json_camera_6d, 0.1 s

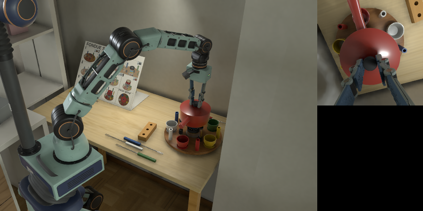R 171 -19 1455, -1 83 56, -84 -31 44, 28. Base. Camera 997, 1 -83 -56
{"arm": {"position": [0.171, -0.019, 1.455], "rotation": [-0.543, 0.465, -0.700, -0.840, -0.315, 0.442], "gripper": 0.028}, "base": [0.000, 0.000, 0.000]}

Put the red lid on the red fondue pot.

{"arm": {"position": [0.171, -0.019, 1.455], "rotation": [-0.543, 0.460, -0.703, -0.840, -0.310, 0.446], "gripper": 0.040}, "base": [0.000, 0.000, 0.000]}
